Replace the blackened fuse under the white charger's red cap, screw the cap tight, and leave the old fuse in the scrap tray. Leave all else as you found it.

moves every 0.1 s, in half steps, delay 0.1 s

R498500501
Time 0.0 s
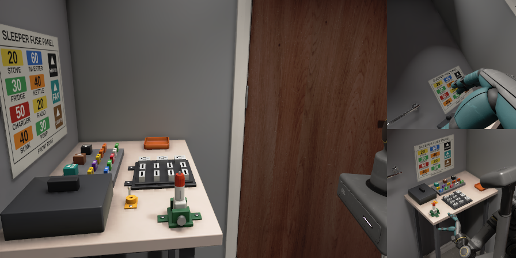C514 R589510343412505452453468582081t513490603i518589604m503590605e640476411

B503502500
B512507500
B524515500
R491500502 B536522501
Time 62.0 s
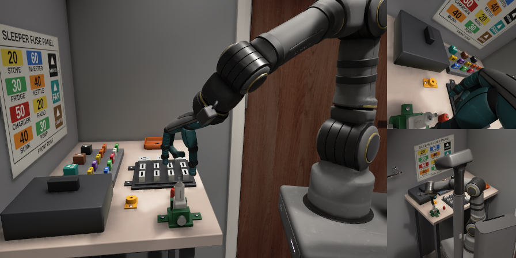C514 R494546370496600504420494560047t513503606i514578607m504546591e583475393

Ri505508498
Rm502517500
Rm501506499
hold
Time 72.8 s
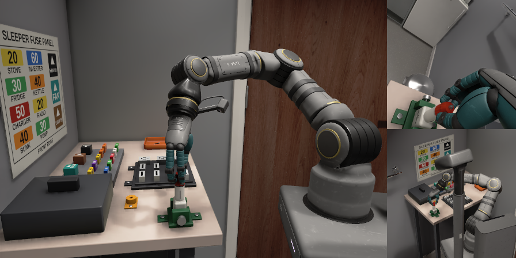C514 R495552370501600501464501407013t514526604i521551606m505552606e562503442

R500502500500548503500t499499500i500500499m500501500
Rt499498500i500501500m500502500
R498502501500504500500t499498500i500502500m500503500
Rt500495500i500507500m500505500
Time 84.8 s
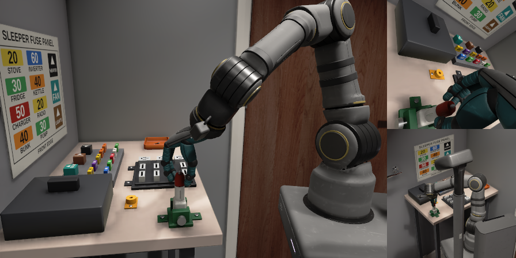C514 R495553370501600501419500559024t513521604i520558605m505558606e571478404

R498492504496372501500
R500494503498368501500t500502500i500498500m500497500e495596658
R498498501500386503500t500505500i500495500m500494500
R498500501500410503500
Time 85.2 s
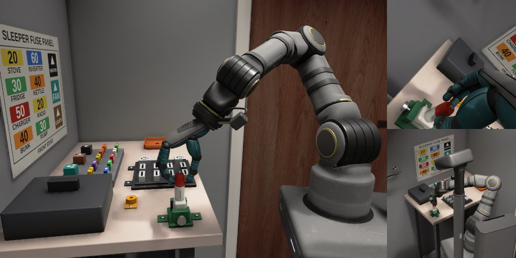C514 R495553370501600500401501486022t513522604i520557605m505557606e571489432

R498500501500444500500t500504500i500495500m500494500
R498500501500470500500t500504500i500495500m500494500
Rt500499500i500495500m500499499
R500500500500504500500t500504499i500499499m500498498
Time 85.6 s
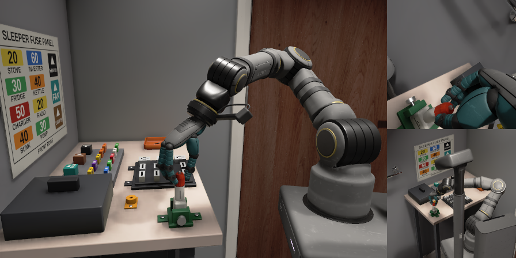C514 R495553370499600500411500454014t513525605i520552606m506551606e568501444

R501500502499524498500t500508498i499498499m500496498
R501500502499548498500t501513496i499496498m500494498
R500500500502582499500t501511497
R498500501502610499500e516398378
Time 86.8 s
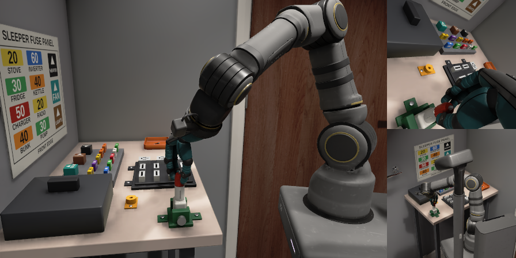C514 R495552370500600499449501586013t513526604i520551605m506551606e566479401

R498502501502634499500
R500502503502636499500
R500502503502636499500
R500502503500636497500
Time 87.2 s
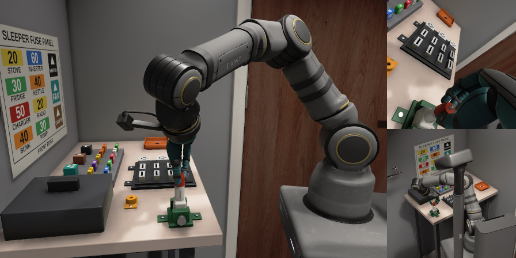C514 R495553370499600500527500596013t512526604i520551605m506551606e548488398

R500502503499636498500e450548503
R500502503500636500500
R500502503500636500500
R498502501500636500500t503510497m499494497e485526564
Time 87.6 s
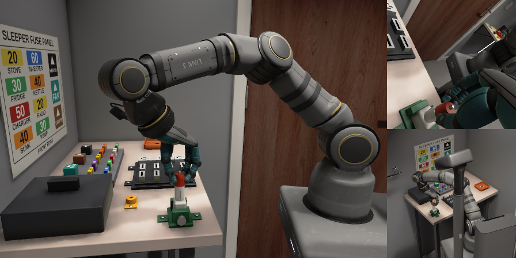C514 R495553370499600500590500544012t513526604i520551605m506551606e538497397

R500502503500636500500
R500500503499636498500
R500500503499636498500
R500500503498636501500
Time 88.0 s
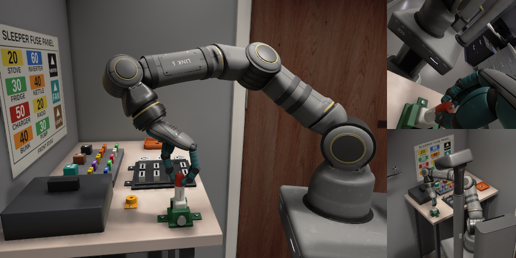C514 R495553370500600501593500464012t514526604i520551605m505550605e537501411

R500500503498636501500e570508617
R501500502500636503500t500510497e582508611
R500500503498636501500e590512600
R501500502500636503500e594506582
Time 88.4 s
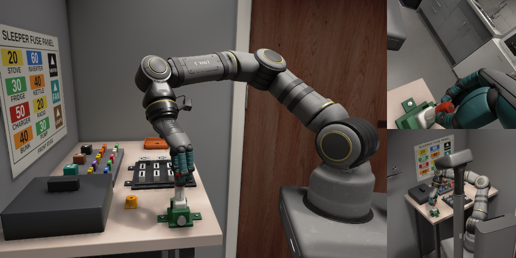C514 R495553370500600501536501407012t514526604i520551605m505551605e547503431

R501500502500636503500e599486556
R500500500500624503500t500505498i500498499m500497499
R500500500500602503500t501500500i500499500m500499500
R500500500500568503500t500499500i500501500m500501500
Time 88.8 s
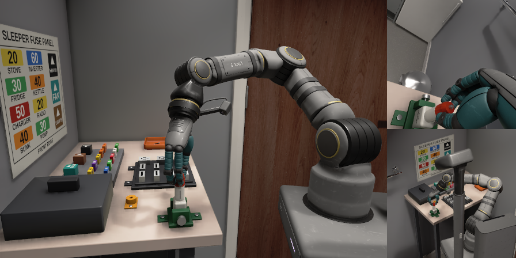C514 R495553370501600501458501409013t513526604i520552605m505551605e563501442

R500500500498536501500t500499500i500502500m500502500
Rt500498500i500503500m500502500
Rt500498500i500503500m500503500
Rt500496500i500503500m500504500
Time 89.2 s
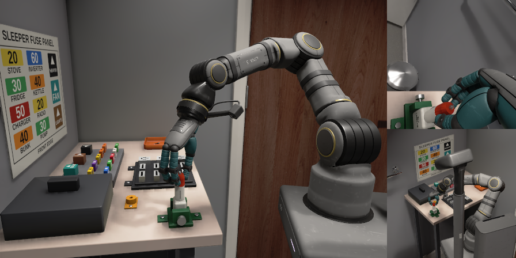C514 R495553370500600500439500421018t513524604i520554605m505553605e571493437

Rt500497500i500503500m500504500
R500500503500496500500
R500500503500478500500
R498500501500452500500m500501500
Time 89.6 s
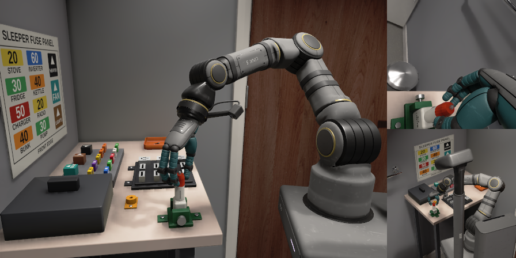C514 R495553370500600500440500420024t513521604i520557605m505557605e571493437

R500498500500418500500t499500500
R500498500500392500500e393616534
R500500500500376500500
R498504501502370499500e378598474
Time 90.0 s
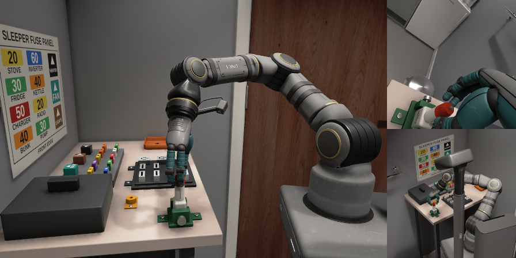C514 R495553370500600500486500401025t513521604i520558605m505558605e560505443

R498502501502370499500
R500500500502370499500
R500500500500370500500
R500498500500370500500
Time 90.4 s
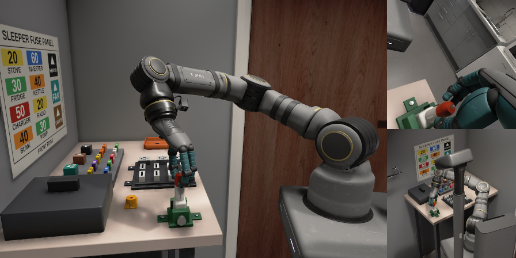C514 R495553370500600500561500421025t512521604i520558605m505558605e540519436

R500500500500374500500e450480400
R502500499503380500500e485416389
R502498499503384500500e517372372
R500492500501388502500e540368366
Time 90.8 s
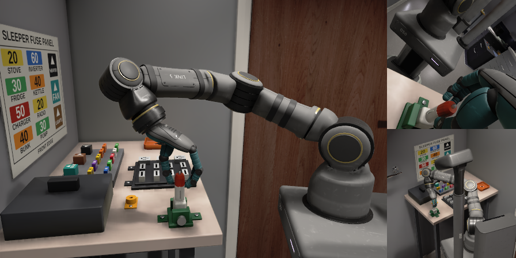C514 R495554370501600500599499485025t512521604i520558605m505558605e531517419

R498492504498386501500e543404383
R499494506498380501500e538440424
R499498506500374500500
R498498504500370500500
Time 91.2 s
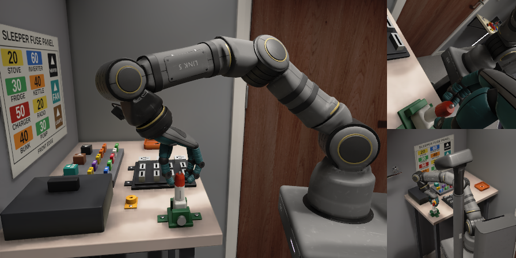C514 R495553370500600500584500554025t512521604i520558605m505558605e537498399

R500498503500368500500
R501498502500368500500
R501498502500380500500t500505500i500496500m500495500
R501500502502400499500
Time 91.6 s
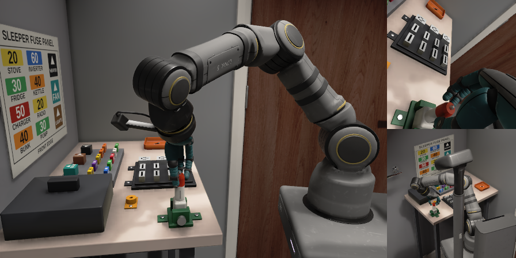C514 R495553370500600500520500598025t512521604i520558605m505558605e544491398

R498500501502430499500t500505500i500496500m500495500
R498500501500460500500t500504500i500495500m500495500
R500498503499482498500t500499500m500495500
R500500503497492500500i500495500m500499500
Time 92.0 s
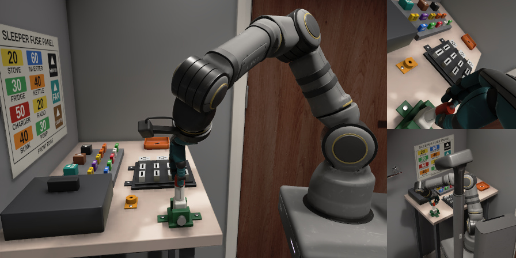C514 R495553370500600501479499598015t513525605i520552605m505552606e553485401

R501500502500496500500t500503499i499499500m500498499
R500500500500500500500t500509498i499499499m500497498
R500500500500512500500i499498499
R498500501500534500500t500506499m500496499
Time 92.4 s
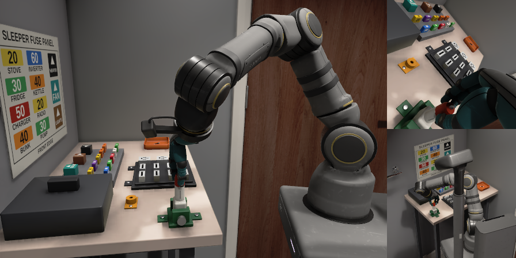C514 R495553370500600501477499597013t513526604i520551605m505551606e554484401

R500498503500562500500i499496499
R500500503500594500500
R498500501500616500500
R500500500500628500500t501507498m500496498
